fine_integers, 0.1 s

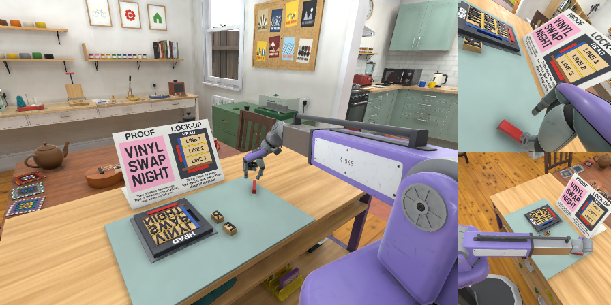R 730 -89 71, -1 -1 -100, 58 82 -2, 16, tips 15 23 122, 15 73 123, 7 36 87, -9 31 78, -18 33 70. Base. Camera -33 394 550, 83 -41 -38, -44 -90 1
73019,-8854,7065,-9483,-29875,229,1638,1525,2292,12207,1547,7254,12321,651,3606,8672,-853,3117,7848,-1832,3277,6994,0,0,0

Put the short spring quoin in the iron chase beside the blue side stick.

73236,-10708,6763,-9079,-30071,59,1641,1554,2258,12204,1540,7337,12315,649,3581,8598,-851,3101,7824,-1766,3281,6951,-12,-4,0
